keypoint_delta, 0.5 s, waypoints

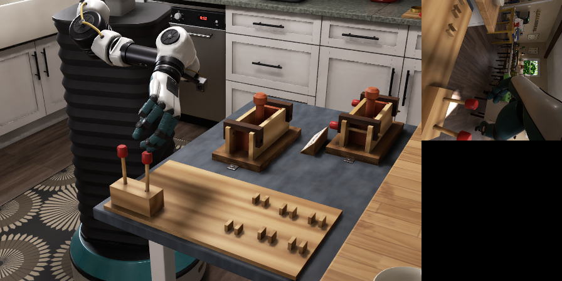R -144 459 964, -63 71 -33, 47 0 -88, 43, tips 15 18 124, 24 76 126, 6 76 125, -10 40 66, -21 39 60. Base. Camera 638, -1 43 90, 100 1 0

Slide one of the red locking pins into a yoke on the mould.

R507500500498500504503500496t500499500i500501500m500501500r500500500l500500500 B500500500
